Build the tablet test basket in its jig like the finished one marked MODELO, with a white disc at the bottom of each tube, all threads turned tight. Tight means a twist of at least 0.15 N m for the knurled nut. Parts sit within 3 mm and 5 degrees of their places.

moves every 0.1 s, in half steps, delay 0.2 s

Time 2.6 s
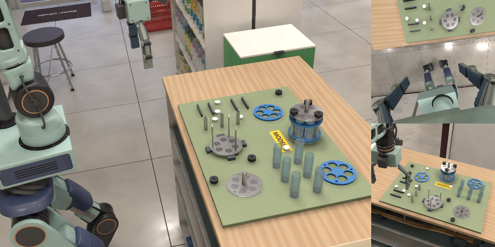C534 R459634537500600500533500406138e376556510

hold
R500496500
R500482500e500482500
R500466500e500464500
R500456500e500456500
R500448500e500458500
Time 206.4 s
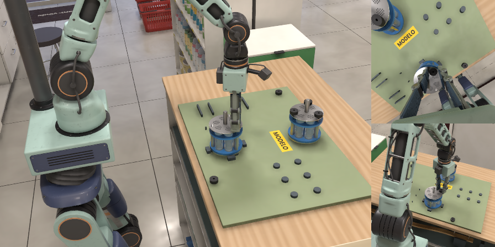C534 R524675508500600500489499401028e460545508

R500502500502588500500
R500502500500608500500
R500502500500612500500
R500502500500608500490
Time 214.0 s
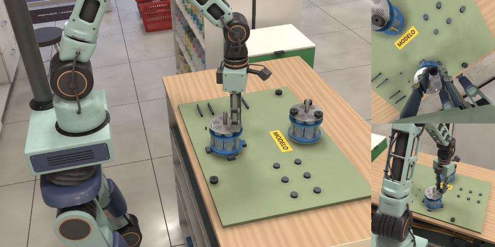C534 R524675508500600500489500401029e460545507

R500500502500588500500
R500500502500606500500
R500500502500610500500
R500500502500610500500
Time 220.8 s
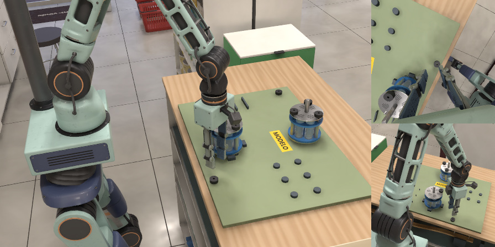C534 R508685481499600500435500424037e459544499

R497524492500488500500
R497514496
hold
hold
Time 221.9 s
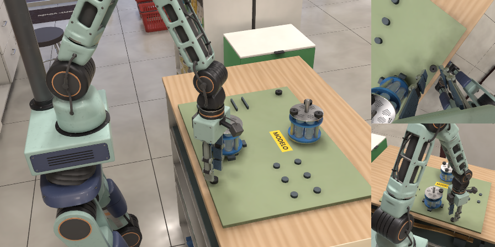C534 R506692478499600500449500414040e464547495

R500522500
hold
hold
R500500500
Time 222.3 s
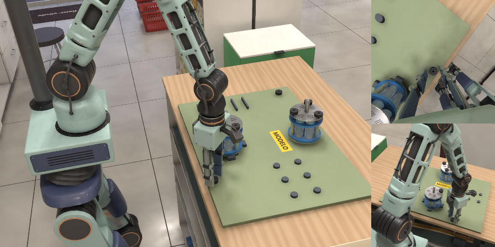C534 R505698478499600500449500414040e469550494

R500500500500500500477
hold
hold
hold
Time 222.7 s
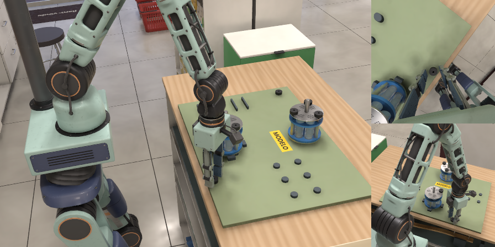C534 R505698478499600500449500414038e469550494

hold
hold
hold
R500500500500500500490
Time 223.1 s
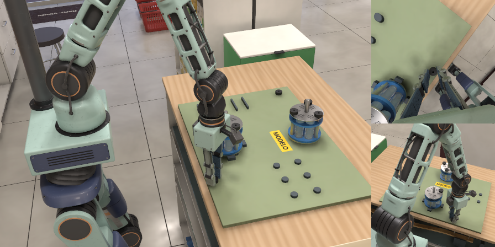C534 R506698478499600500449500414024e469550494

hold
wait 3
R500496500
R500490500
R501476504500492500500
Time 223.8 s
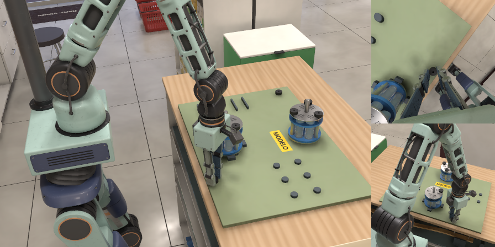C534 R506698478499600500449500414024e469550494

R501462510498484500500
R501448522498474500500
R503440536500468502500
R507440548500466502500
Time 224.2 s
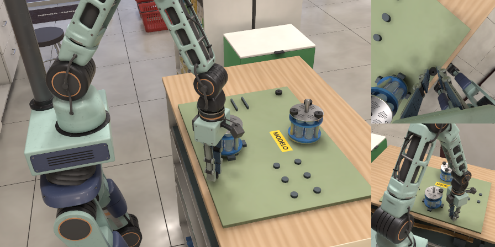C534 R506693479499600500454500411024e465547496

R508446553500466502500
R509450561500464500500
R509456563502466500500
R509462565502466502500
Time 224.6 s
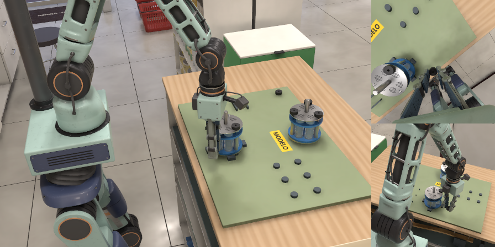C534 R507680488499600499478499403024e454542500

R510466569500466502500
R510474569500468500500
R509484561502470500500
R506498546502478500500
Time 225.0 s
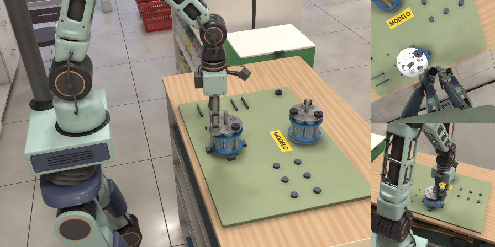C534 R509672503498600499504499400024e447539503

R506510525502490500500
R502510512
R501504504
R500502500500500500500
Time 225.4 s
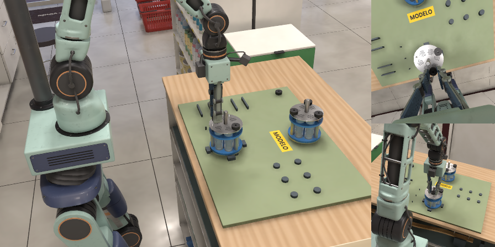C534 R510670513499600499520499402024e448540505

hold
hold
hold
hold
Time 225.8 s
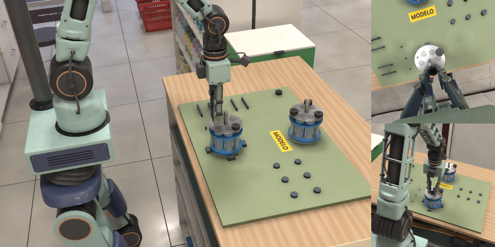C534 R510671514499600500521500402024e448540505

R496500501
R492502499
R490504499
R492504501
R492504501
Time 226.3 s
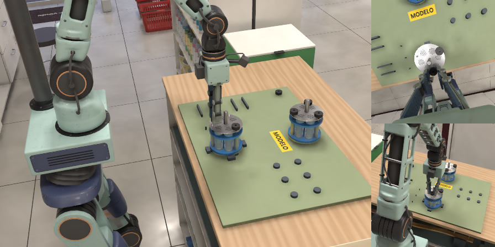C534 R509672513499600500520500402024e448540505

R492504501
R494506501
R496508501
R498510500
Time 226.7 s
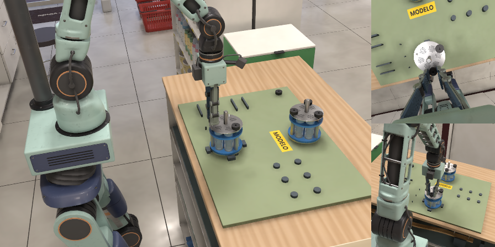C534 R508672514499600500520500402024e447539505

R500508500
R500508500
R500508500
R500500500
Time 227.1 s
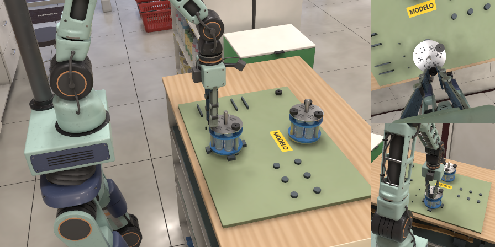C534 R507674514499600500520500402024e448540505

hold
hold
hold
hold
hold
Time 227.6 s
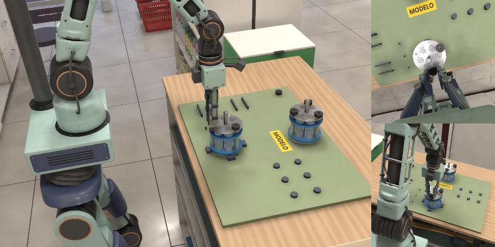C534 R507674514499600500520500402024e448540505

R500500500500546500500
R500500500500592500500
R500502500500608498500
R500502500500596498510
R500502500500520500506
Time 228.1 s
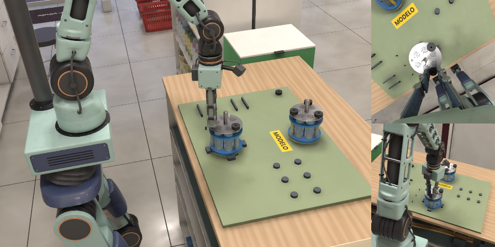C534 R507674514499600500487500401024e448540506

R502502500500436500500
R502500500500396500500
R500498500500390500500
R500500500500388500500
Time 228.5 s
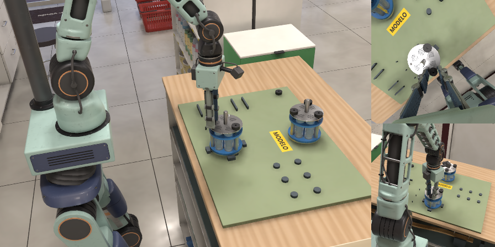C534 R507675513499600500481500402030e448540507

R500500500500390500500
R500500500500390500500
R500500500500398500485
R500500500500436500500
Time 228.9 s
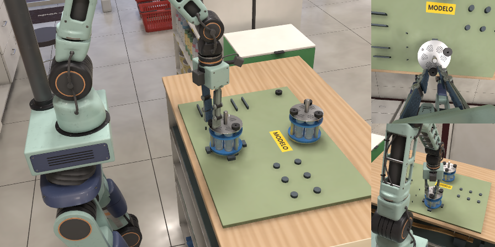C534 R507675514499600500560500420030e449540504

R498500500500488500500
R500500500500544500500
R500500500500588500500
R500500500500606500500
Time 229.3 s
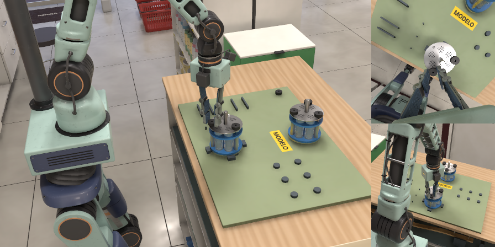C534 R507675514499600500585500447024e449540502

R500500500500612500500
R500500500500612500500
R500500500500610500500
R500500500500608500500
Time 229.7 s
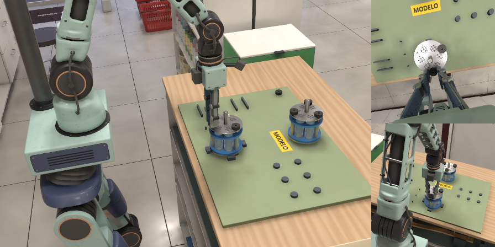C534 R507675514499600500517500401024e449540505

R500500500500596500510
R500500502500518500506
R500500502500434500500
R500500498500396500500
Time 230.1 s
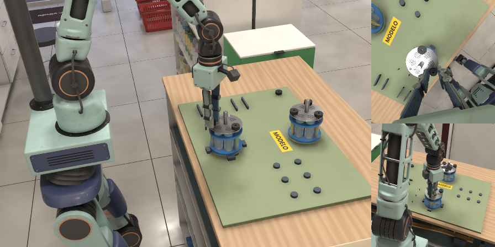C534 R507675514499600500450500413031e448540507

R500500498500390500500
R500500500500390500500
R500500500500390500500
R500500500500390500500
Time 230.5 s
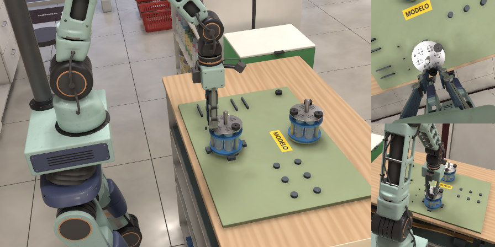C534 R507675514499600500523500403030e449540505

R500500500500396500485
R500500500500436500500
R500500500500488500500
R502500500500544500500
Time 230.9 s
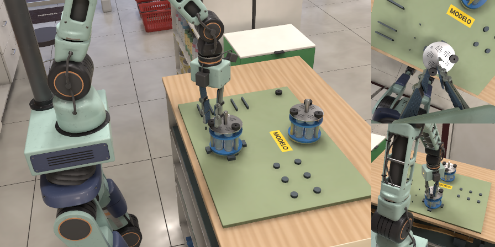C534 R507675514499600500584500446024e449540502

R502500500500588500500
R500500500500608500500
R500500500500610500500
R500500500500610500500
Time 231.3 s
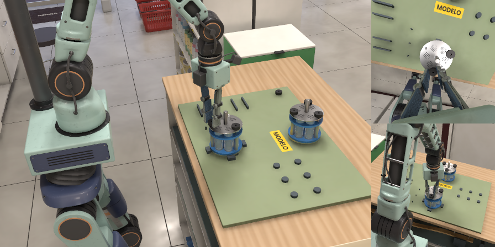C534 R507675514499600500555500417023e449540503

R500500500500610500500
R500500500500610500500
R500500502500596500510
R500500502500518500507
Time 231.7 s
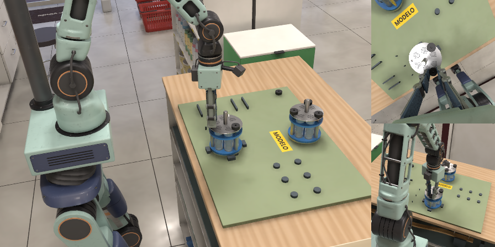C534 R507675513499600500487500401023e448540506

R500500500500436500500
R500500498500398500500
R500500500500390500500
R500500500500388500500
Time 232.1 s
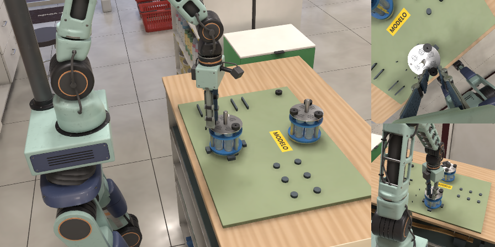C534 R507675514499600500471500404030e448540507

R500500500500388500500
R500500500500390500500
R500500500500398500485
R500500500500438500500
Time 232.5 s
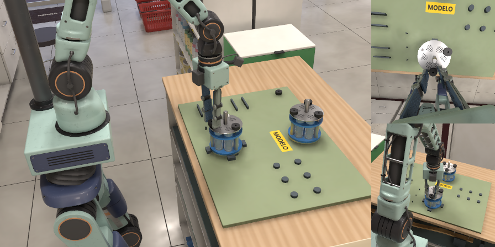C534 R507675514499600500551500414030e449540504

R500500500500486500500
R500500500500544500500
R502500500500588500500
R502500500500608500500
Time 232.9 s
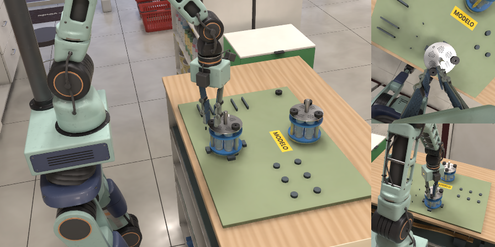C534 R507675514499600500582500443022e449540502

R500500500500608500490
R500500500500608500500
R500500500500610500500
R500500500500610500500
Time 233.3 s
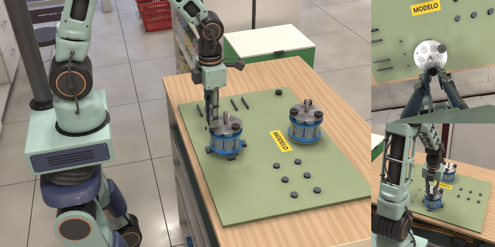C534 R507675514499600500518500402022e449540504

R500500502500594500510
R500500502500518500508
R500500500500436500500
R500500498500396500500
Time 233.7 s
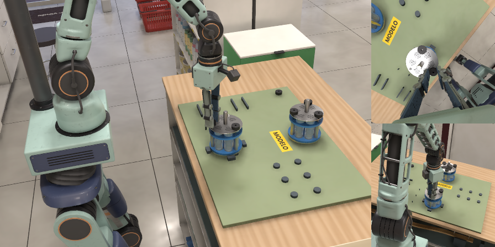C534 R507675514499600500450500413028e448540507

R500500500500388500500
R500500500500390500500
R500500500500390500500
R500500500500390500500
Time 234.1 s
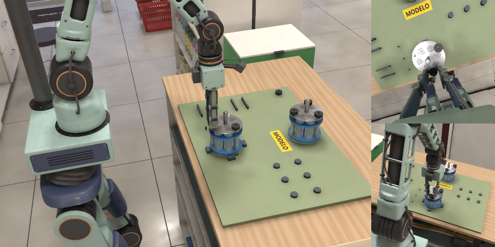C534 R507675514499600500523500403030e449540505

R500500500500398500500
R500500500500436500500
R500500500500478500500
hold
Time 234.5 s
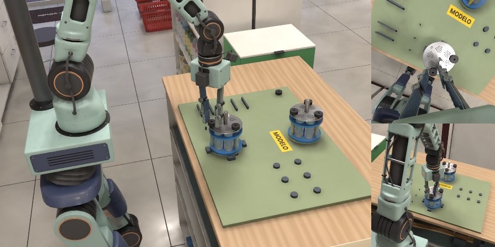C534 R507675514500600500581500441030e449540502

hold
R500500500500502500485
R498498500500510500500
R498498500500548500500
R500500500500588500500
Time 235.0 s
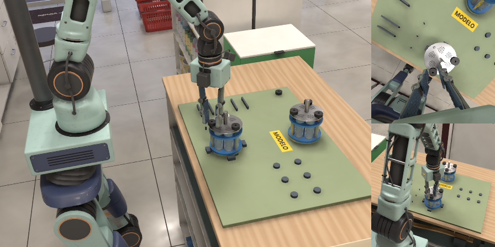C534 R507675514500600500586500449030e449540502

R500500500500606500500
R500500500500610500500
R500500500500610500490
R500500500500610500500
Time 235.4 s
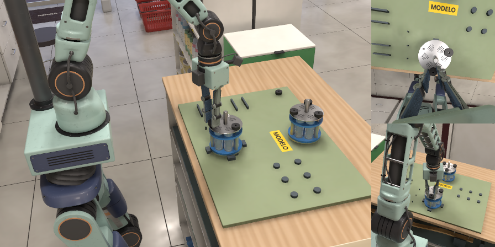C534 R507675514499600500547500412022e449540504

R500500500500610500500
R500500502500594500510
R500500502500518500507
R500500502500436500500
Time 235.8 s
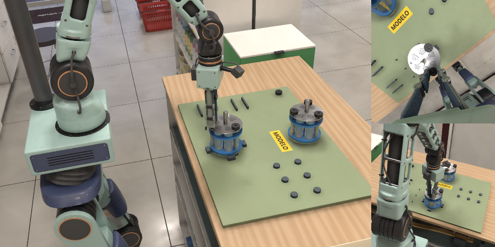C534 R507675513499600500467500406022e448540507

R500500502500396500500
R500500500500388500500
R500500500500388500500
R500500500500390500500
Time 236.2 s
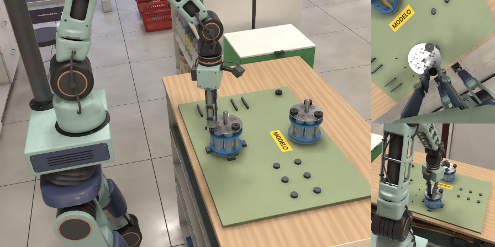C534 R507675514499600500491500400026e448540506

R500500500500390502500
R500500498500398502485
R500500500500438500500
R500500500500488498500
